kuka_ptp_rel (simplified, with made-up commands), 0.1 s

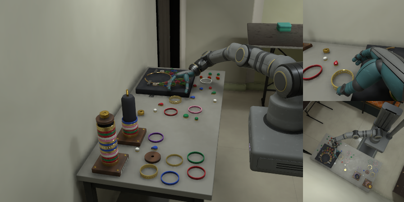R joints 62 87 17 31 45 78 -57, 489 -325 48, 11 74 -67, 99 -7 10, 68, tips 13 -1 105, 17 79 105, 4 79 105. Torso joints 538. Base. Camera 262 980 709, 23 -85 -48, -97 -24 -4

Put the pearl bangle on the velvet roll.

PTP_REL {A1 0.17, A2 -0.94, A3 0.31, A4 3.30, A5 0.25, A6 -1.86, A7 -1.52}
GRIP(68.4)
